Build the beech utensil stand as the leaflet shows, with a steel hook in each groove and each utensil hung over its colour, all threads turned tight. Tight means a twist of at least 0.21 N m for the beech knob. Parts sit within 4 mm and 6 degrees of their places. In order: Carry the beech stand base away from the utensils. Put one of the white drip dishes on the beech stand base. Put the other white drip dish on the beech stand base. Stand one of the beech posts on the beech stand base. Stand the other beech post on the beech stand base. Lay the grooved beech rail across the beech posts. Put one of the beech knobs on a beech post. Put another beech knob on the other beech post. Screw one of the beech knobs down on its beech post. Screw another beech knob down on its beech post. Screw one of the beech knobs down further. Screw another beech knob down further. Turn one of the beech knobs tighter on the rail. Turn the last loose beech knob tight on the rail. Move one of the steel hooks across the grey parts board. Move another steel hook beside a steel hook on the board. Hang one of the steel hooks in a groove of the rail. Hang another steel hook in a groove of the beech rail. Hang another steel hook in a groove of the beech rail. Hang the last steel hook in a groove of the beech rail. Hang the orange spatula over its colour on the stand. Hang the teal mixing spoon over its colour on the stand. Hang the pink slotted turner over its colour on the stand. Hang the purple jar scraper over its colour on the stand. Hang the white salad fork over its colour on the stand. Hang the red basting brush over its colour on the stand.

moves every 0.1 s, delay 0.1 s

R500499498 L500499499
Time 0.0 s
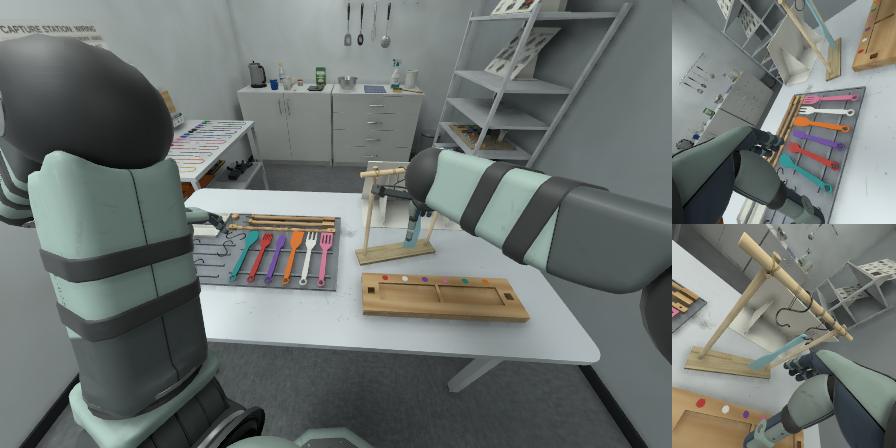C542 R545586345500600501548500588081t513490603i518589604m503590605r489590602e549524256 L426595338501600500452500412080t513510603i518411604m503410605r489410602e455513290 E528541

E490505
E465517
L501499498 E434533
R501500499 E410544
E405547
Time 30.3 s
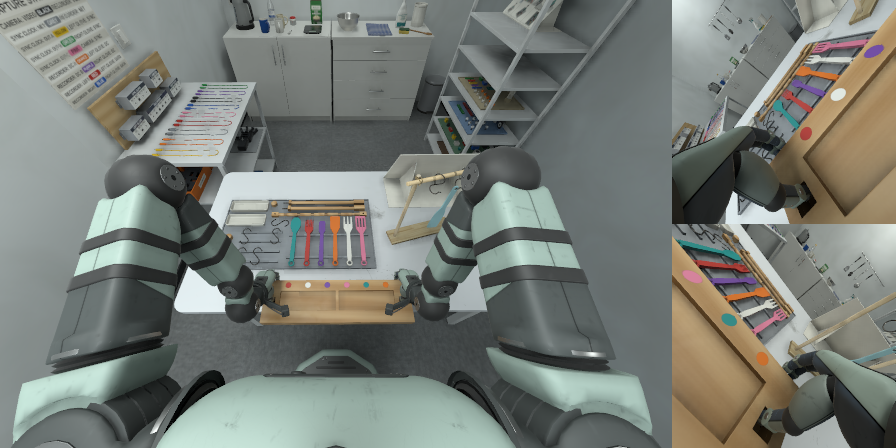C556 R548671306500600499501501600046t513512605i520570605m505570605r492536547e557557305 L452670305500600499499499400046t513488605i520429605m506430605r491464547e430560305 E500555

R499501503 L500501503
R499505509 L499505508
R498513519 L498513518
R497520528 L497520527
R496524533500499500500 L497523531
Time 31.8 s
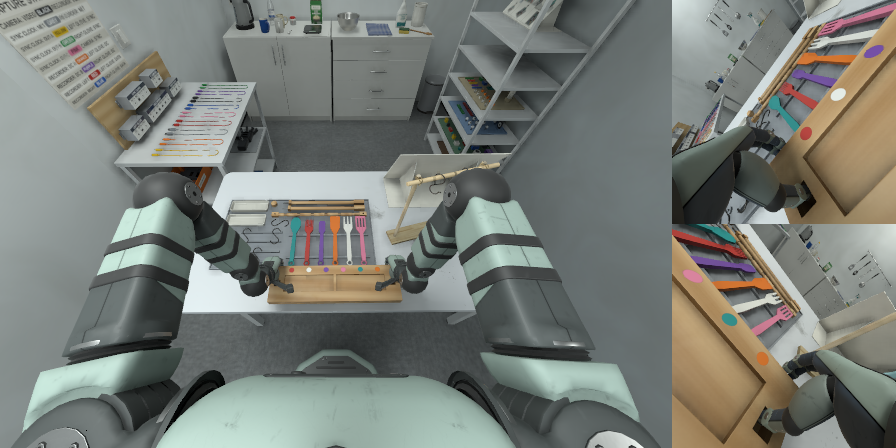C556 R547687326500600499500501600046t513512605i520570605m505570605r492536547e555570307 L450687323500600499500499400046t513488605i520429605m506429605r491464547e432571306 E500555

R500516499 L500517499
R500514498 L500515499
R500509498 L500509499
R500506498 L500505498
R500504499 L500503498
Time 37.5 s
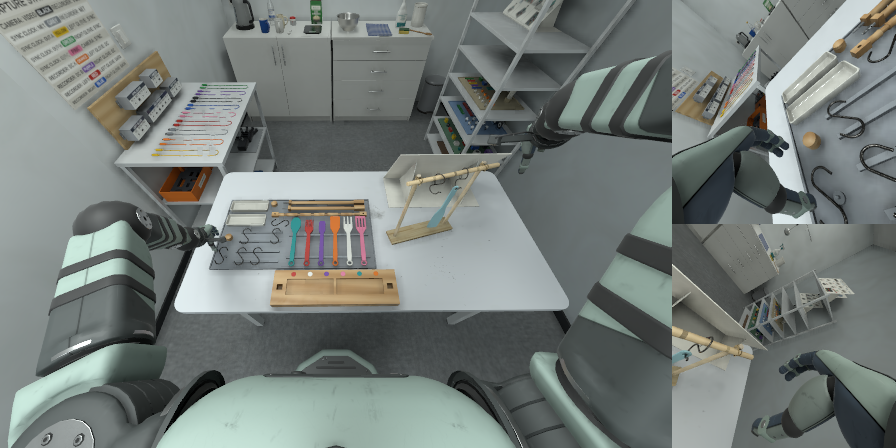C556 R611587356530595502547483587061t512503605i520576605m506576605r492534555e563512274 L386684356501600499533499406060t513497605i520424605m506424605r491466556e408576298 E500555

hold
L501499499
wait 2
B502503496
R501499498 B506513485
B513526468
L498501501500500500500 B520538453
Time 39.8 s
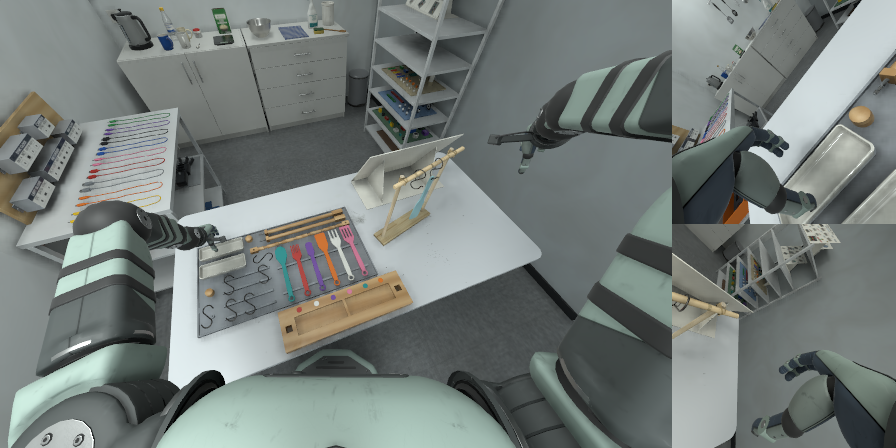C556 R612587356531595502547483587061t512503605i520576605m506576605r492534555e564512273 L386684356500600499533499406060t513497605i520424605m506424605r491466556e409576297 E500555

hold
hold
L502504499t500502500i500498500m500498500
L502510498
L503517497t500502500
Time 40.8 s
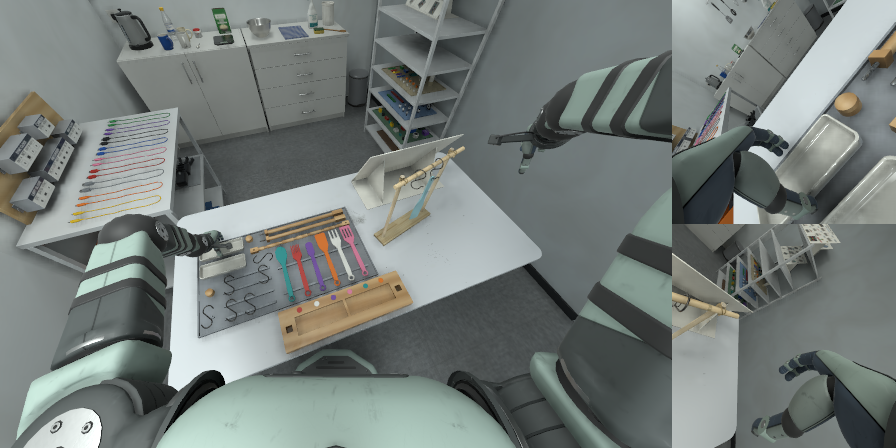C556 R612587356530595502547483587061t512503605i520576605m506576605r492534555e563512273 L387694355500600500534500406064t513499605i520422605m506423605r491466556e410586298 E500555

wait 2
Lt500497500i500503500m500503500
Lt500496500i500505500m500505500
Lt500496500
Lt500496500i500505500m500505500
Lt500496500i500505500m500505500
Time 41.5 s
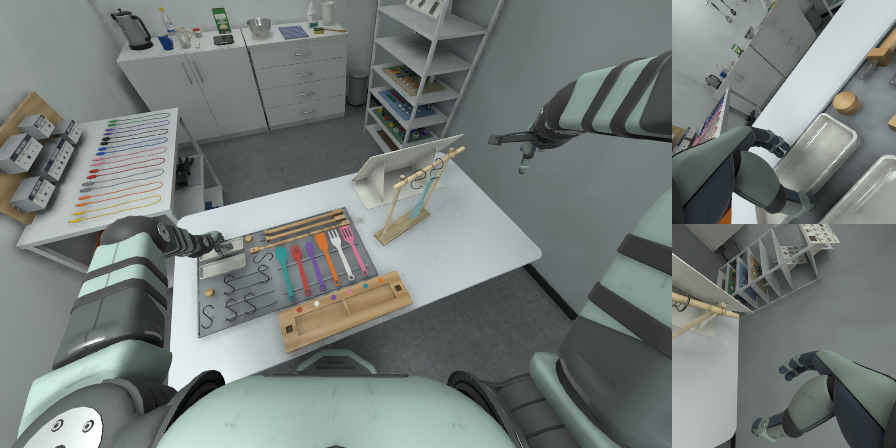C556 R612587356530595502547483587061t512503605i520576605m506576605r492534555e563512273 L387694355500600500534500406056t513496605i520427605m506427605r491466556e410586298 E500555

Lt500496500i500505500m500505500
Lt500501500i500501500m499500500
Lt500494500i499502500m500502499r500500499
Lt500492500i499502500m500503499r500500498
Li500503500
Lt500492500i500504500m500504500r500500497
hold
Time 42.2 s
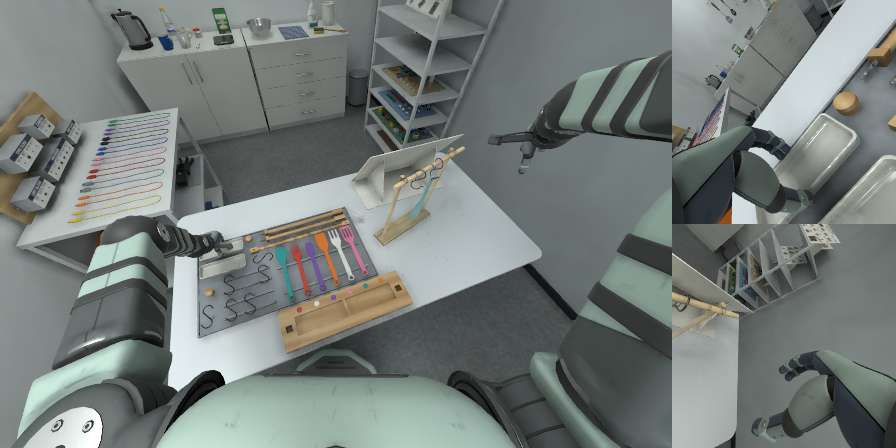C556 R612587356530595502547483587061t512503605i520576605m506576605r492534555e563512274 L387694355500600500534500406050t513493605i520430605m506430605r491466553e410586298 E500555

hold
L501494499i500504500
L501487498
L501477498t500493499i500505499m500505499r500499499
L505470495500499500500t500493499i500506499m500506499
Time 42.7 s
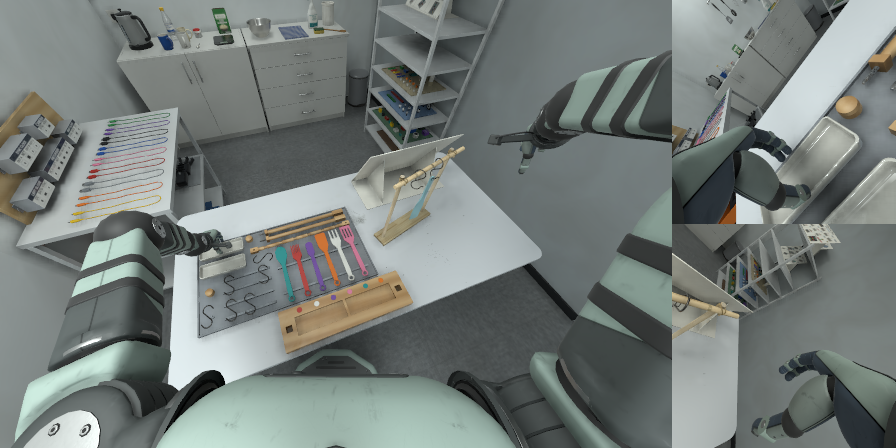C556 R612587356530595502547483587061t512503605i520576605m506576605r492534555e563512273 L388689355500600500534500406039t513486605i520434605m505434605r491466552e410580298 E500555

L516474487500497500500t500501500i500501500m500501500r500500504
L516486487500497500500t500499501i500502501m500502501
L508495493t500497501i500504501m500503501
Lt500496500
Lt500494500i500506500m500505500
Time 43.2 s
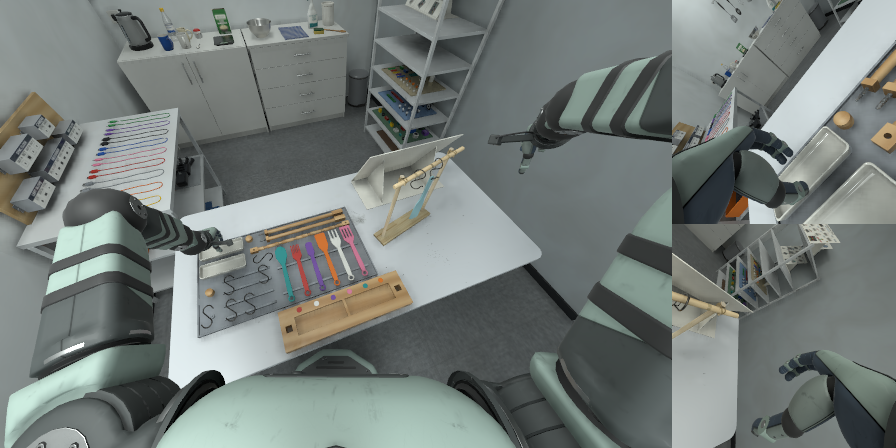C556 R611587356530595502547483587061t512503605i520576605m506576605r492534555e563512274 L392682351499600500536500407029t513482605i520440606m505440605r492466556e410571299 E500555

Lt500494500i500506500m500505500
Lt500495500i500506500m500505500
Lt500495500i500506500m500505500
Lt500495500i500506500m500505500
Lt500495500i500506500m500505500
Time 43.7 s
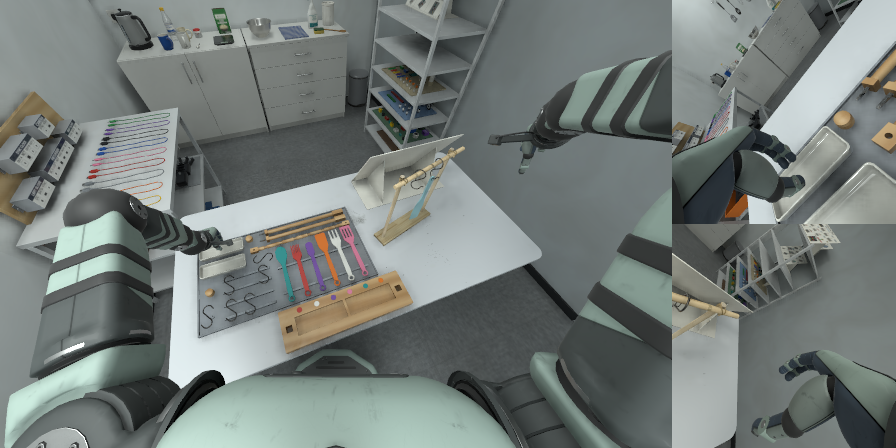C556 R612587356530595502547483587061t512503605i520576605m506576605r492534555e563512273 L392682351499600500536500407014t513474605i520449606m505447605r492466556e410571299 E500555

Lt500495500i500507500m500505500
Lt500494500i500507500m500505500
Lt500494500i500506500m500505500
Lt500500499i500500499m500500499
L499501500t500505500i500490500m500495500
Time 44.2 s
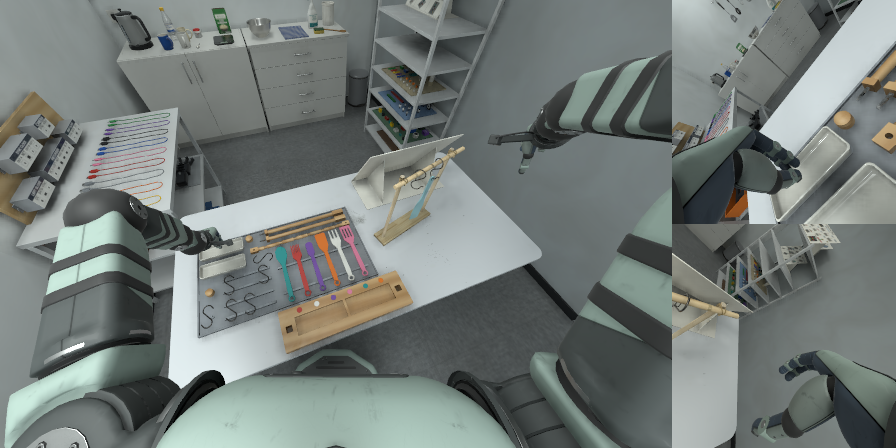C556 R612587356530595502547483587061t512503605i520576605m506576605r492534555e563512273 L392682351499600500536500407000t513467605i520457606m505453605r492466556e410571299 E500555

L496503501500501500500t500510500i500487500m500491500
L494506503500502500500t500512500i500486500m500489501
L493507503500502500500t500512500i500488500m500488500
L494507504t500512500i500488500m500488500
L495508503500501500500t500512500i500488500m500488500
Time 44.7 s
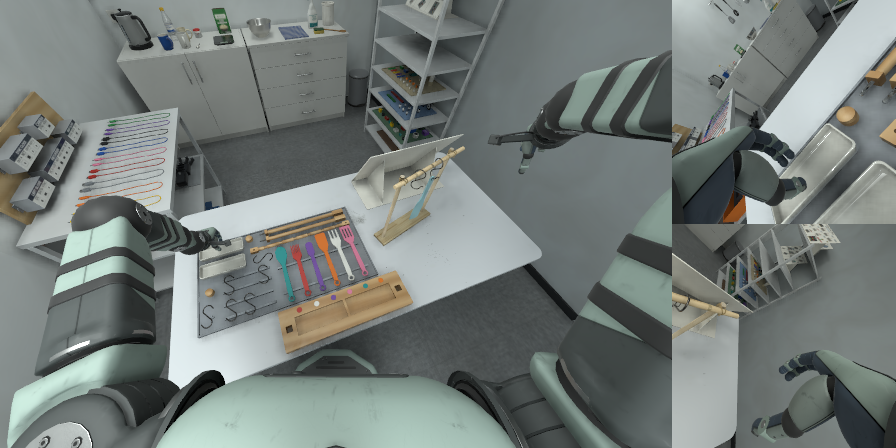C556 R612587356530595502547483587061t512503605i520576605m506576605r492534555e563512273 L389686353500600500534500406031t513482605i520438606m505438605r492466556e410576298 E500555

L496509502t500512500i500488500m500489500
L498509501501501500500t500513500i500488500m500489500
L499509500t500510500i500491500m500491500
L500509499
L500509499
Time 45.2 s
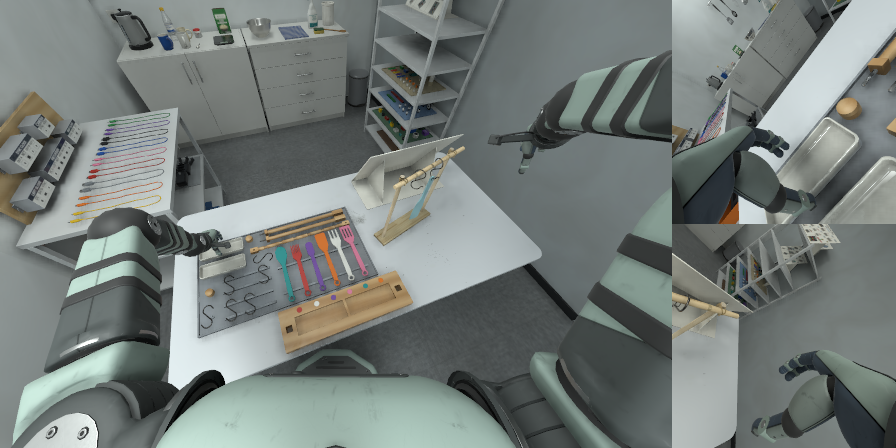C556 R612587356530595502547483587061t512503605i520576605m506576605r492534555e563512273 L387691354500600500533500406062t513498605i520423606m506423605r492466556e410582298 E500555

L501509499
L501508500
L501506499
L501503499
L500500499
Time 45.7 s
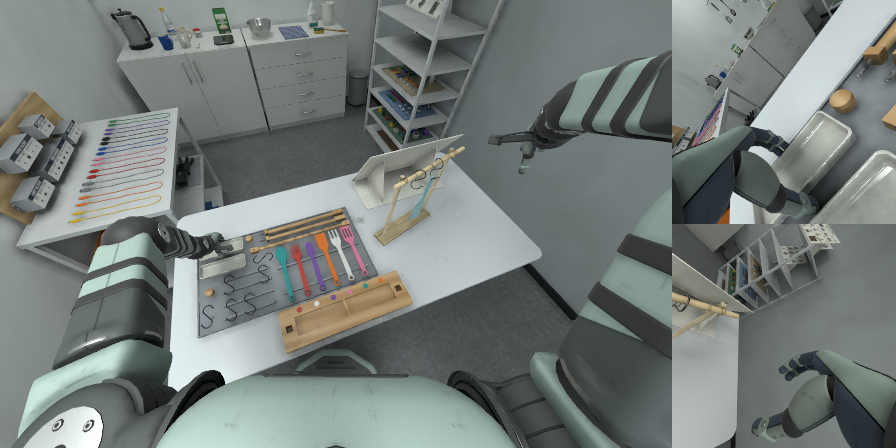C556 R612587356530595502547483587061t512503605i520576605m506576605r492534555e563512273 L388695354500600500533500406064t513499605i520422606m506422605r492466556e410587297 E500555

L500499499
hold
Lm500501500
Lt500497500i500503500m500505500
hold
Lt500496500i500503500m500505500
Lt500497500i500503500m500500499
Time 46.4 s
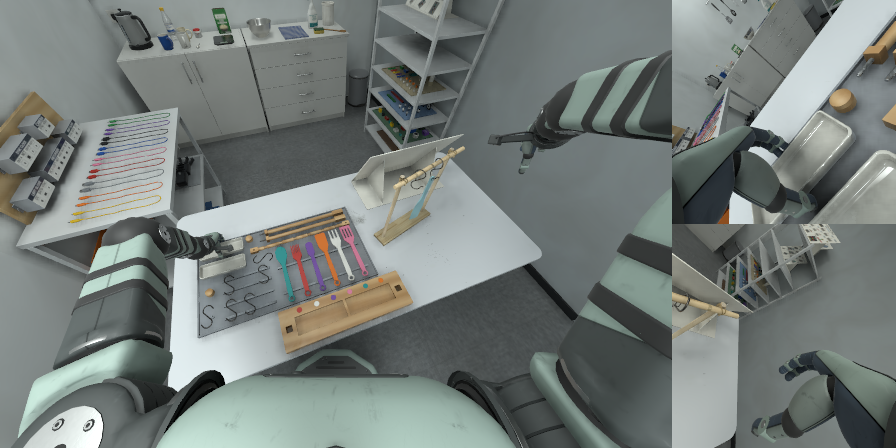C556 R612587356530595502547483587061t512503605i520576605m506576605r492534555e563512273 L387695354500600500533500406058t513497605i520425606m506426606r492466556e410587297 E500555

Lt500497500i500503500m500499500
Lt500497500i500503500
Lt500496500i500504500
Li500499500
Lt500498500i499500500m500502500
Lt500492500i499503500m500505500r500500498
Lt501486499i499508500m500508499
Lt501484499i500509500m500508499r500500497
Lt501483498i500510499m500509498
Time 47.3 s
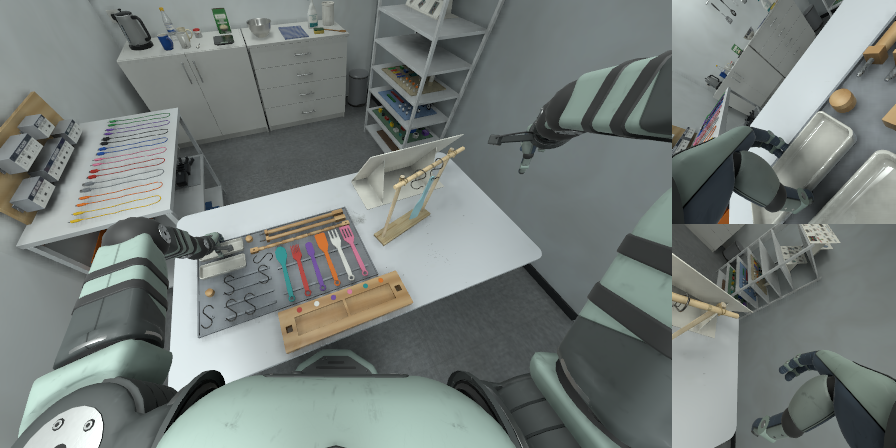C556 R612587356530595502547483587061t512503605i520576605m506576605r492534555e563512273 L387695354500600500533500406051t513492605i520428606m506428605r492466553e410587297 E500555

Li500510499r500500498
Lr500500498
Lm499508499r500500498
hold
L501493499r500500498
L501486499
L501476498500500500500
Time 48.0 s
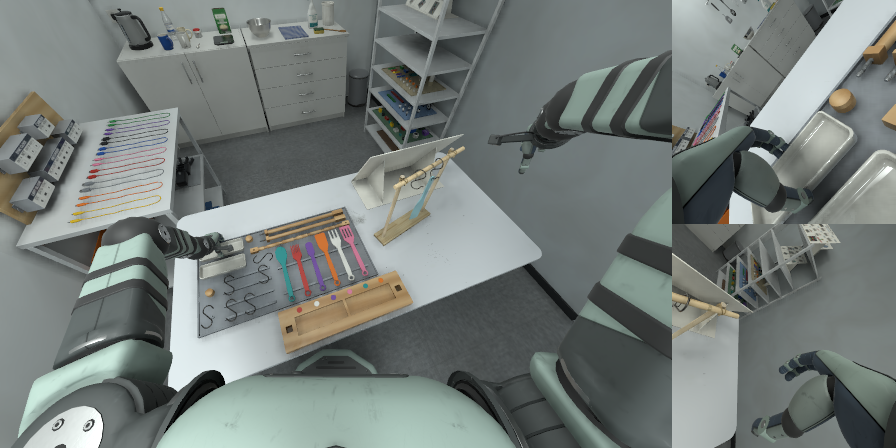C556 R612587356530595502547483587061t512503605i520576605m506576605r492534555e563512273 L388694354500600500533500406051t513492605i520429605m505428605r492466550e410584298 E500555

L504470495r500499498
L515473487500497500500
L528480478500493500500
L537489471500491500500
L541495468500490500500r500499499
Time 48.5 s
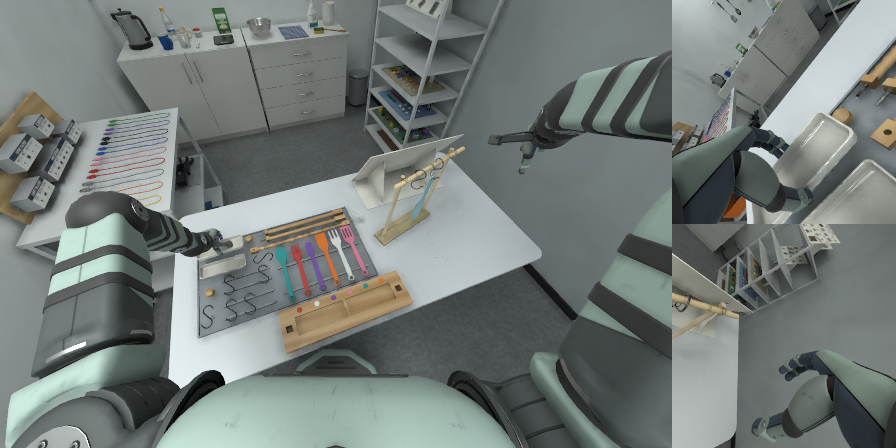C556 R612586356531595502547483587061t512503605i520576605m506576605r492534555e564512273 L396682348500600500539500408051t513492605i520429605m505428605r492465548e412568299 E500555

L542498467500490500500
L542498467500491500500
L543498467499490500500
L542499467499490500500
L540499468500491500500
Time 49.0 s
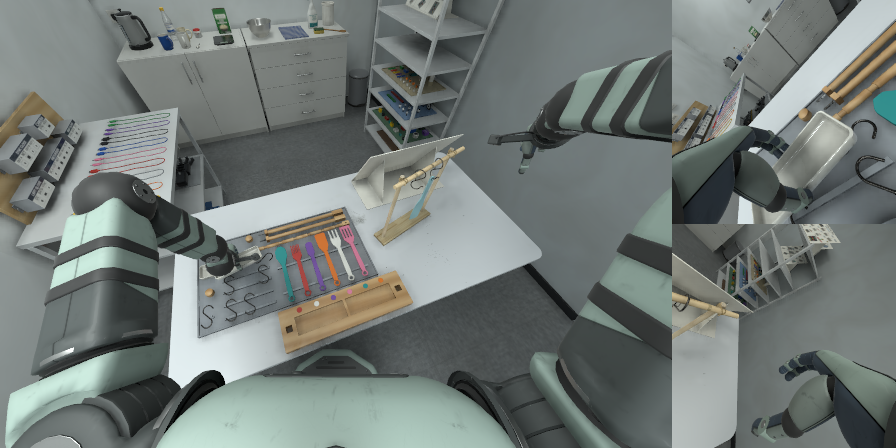C556 R612587356530595502547483587061t512503605i520576605m506576605r492534555e563512273 L418681331500600500555500416051t513492605i520429605m505428605r492464547e420566303 E500555

L535498472500492500500
L525498479500494500500
L515499487500496500500
L507499493500497500500
hold
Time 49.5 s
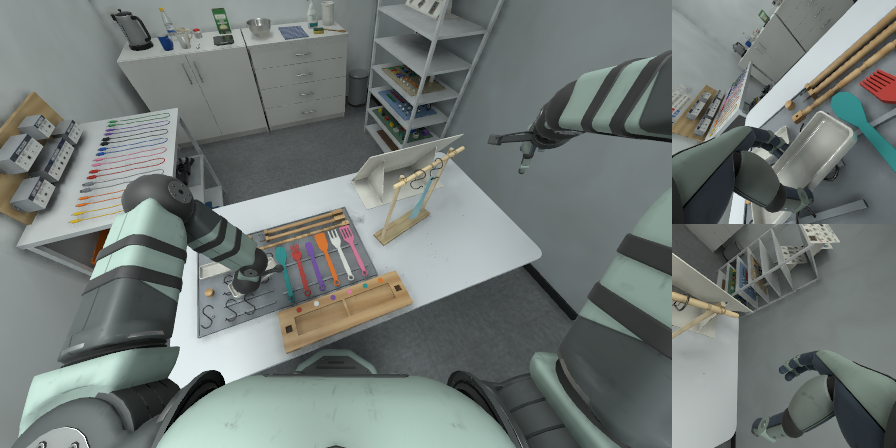C556 R611587356530595502547483587061t512503605i520576605m506576605r492534555e563512274 L432681320500600500564500423051t513492605i520429605m505428605r492464547e429570306 E500555

L499500498
hold
hold
hold
hold
hold
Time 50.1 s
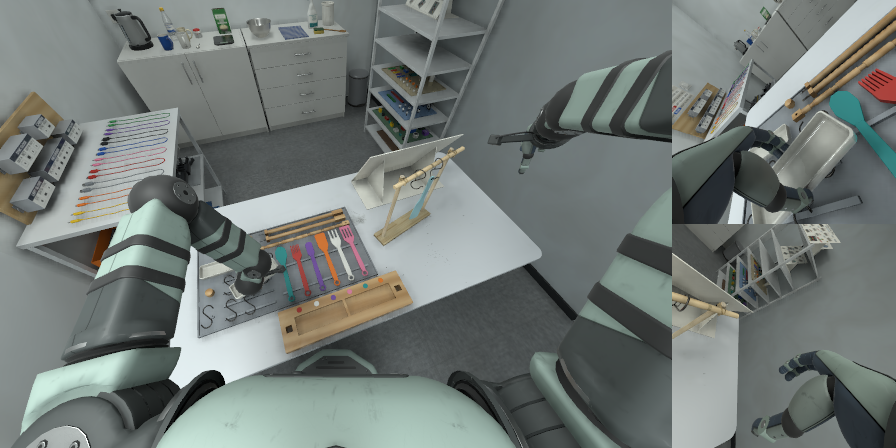C556 R611587356530595502547483587061t512503605i520576605m506576605r492534555e563512274 L432681319500600500564500423051t513492605i520429605m505428605r492464547e429570306 E500555

hold
B498499497
B489494488
L500499499 B477487473
B464480459
B455476448
B448473441
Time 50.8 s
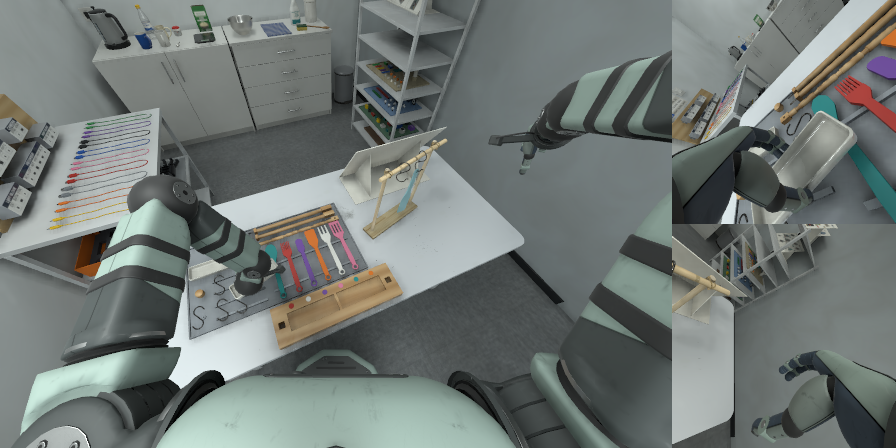C556 R612586355531595502547483587061t512503605i520576605m506576605r492534555e568511266 L433681318501600499564499423051t513492605i520429605m505428605r492464547e435570302 E500555

B446472439
B448473442
B453476447
B462481457
B475487470
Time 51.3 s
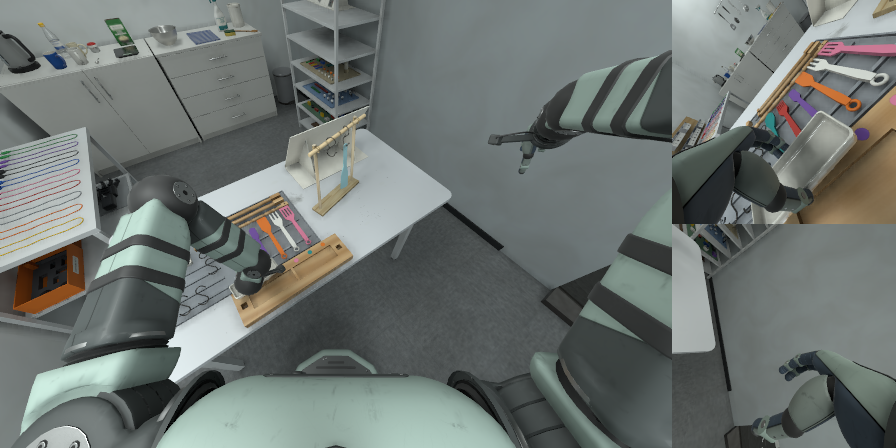C556 R611587357530595502547483587061t512503605i520576605m506576605r492534555e563512272 L431681320500600500564500423051t513492605i520429605m505428605r492464547e429570306 E500555

B487493484
hold
hold
hold
hold
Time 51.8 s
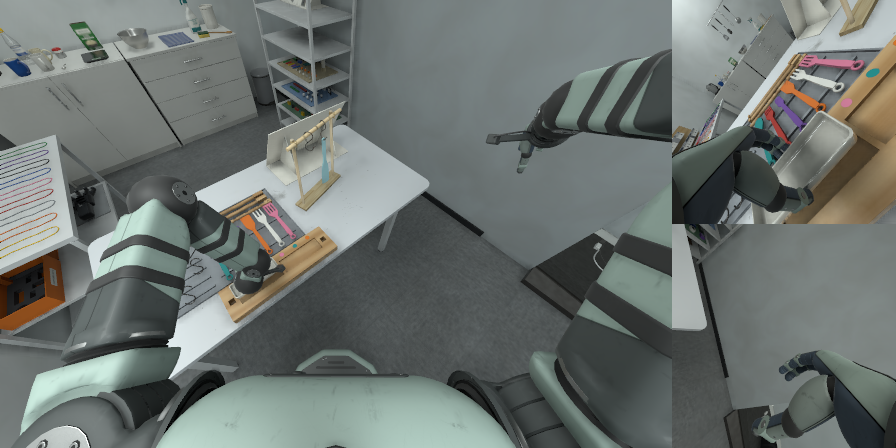C556 R611587357531595502546483587061t512503605i520576605m506576605r492534555e563512274 L432681320500600499564499424051t513492605i520429605m505428605r492464547e429570305 E500555

hold
L502497496
hold
hold
hold
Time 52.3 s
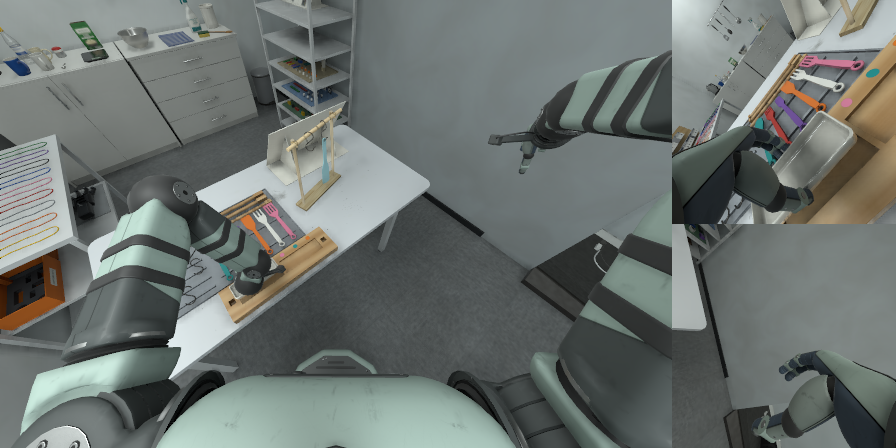C556 R611587356530595502547483587061t512503605i520576605m506576605r492534555e563512274 L432681320500600500564500423051t513492605i520429605m505428605r492464547e429570306 E500555

hold
L502503498499501496500
L504507497498502492500
L503510497498502491500
L502511498498502493500
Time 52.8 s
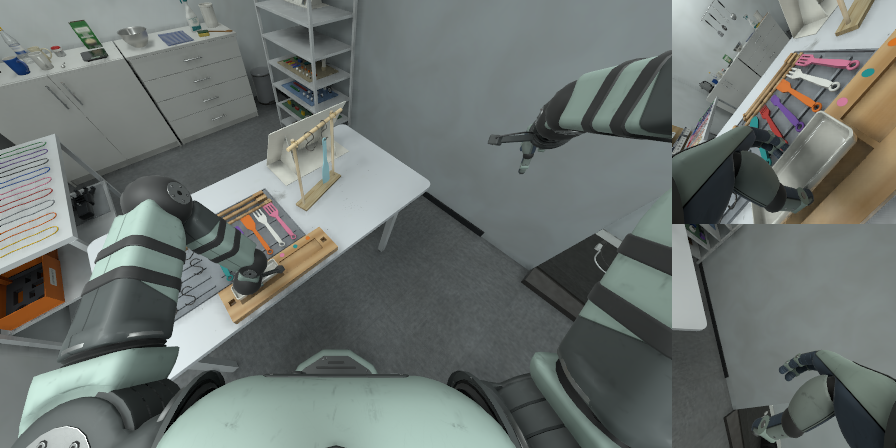C556 R611587356530595502547483587061t512503605i520576605m506576605r492534555e563512274 L433683319507600498563494422051t513492605i520429605m505428605r492464547e424570305 E500555

L501510499499501496500
L500507499
L499504499t500483497i499509499m500507499
L497501499
L495500498
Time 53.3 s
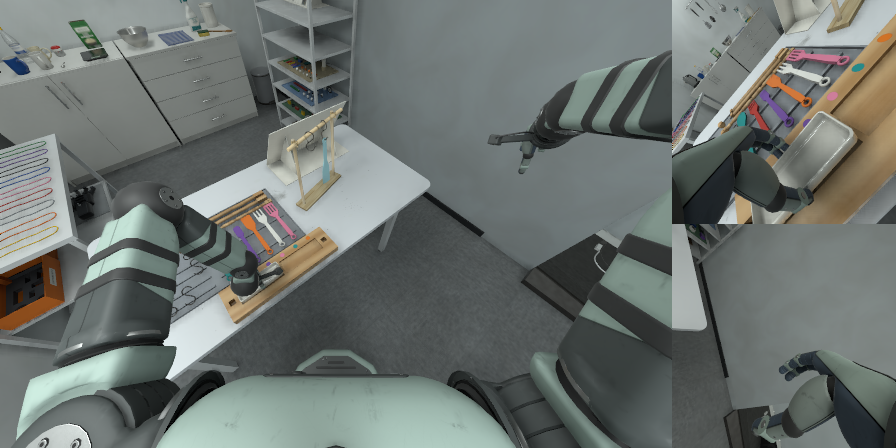C556 R611587356530595502547483587061t512503605i520576605m506576605r492534555e563512273 L433688319512599496561489422051t513492604i520429605m505428605r492464547e422572304 E500555

L495500498
L497502499501500503500
L499504498502500506500
L501504497503500507500
L502503498503500507500
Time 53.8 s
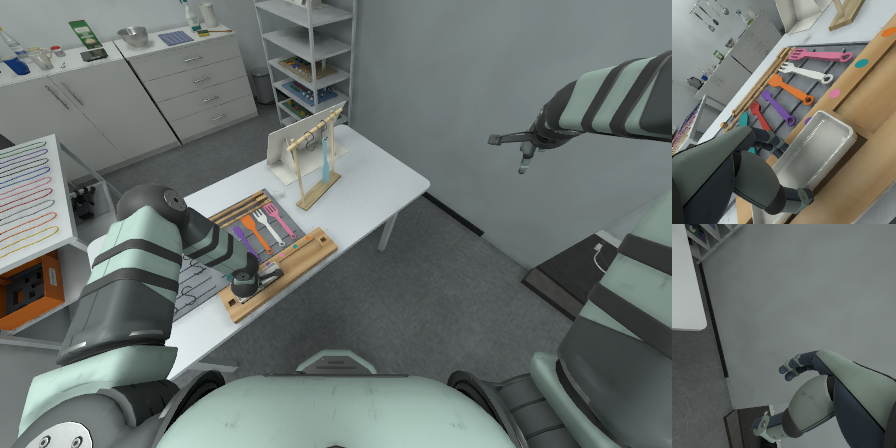C556 R611587356530595502547483587061t512503605i520576605m506576605r492534555e563512273 L432689319507600498562494422051t513492604i520429605m506429605r492464547e425576305 E500555

L502503498502500506500
L502503498502500504500
hold
hold
hold
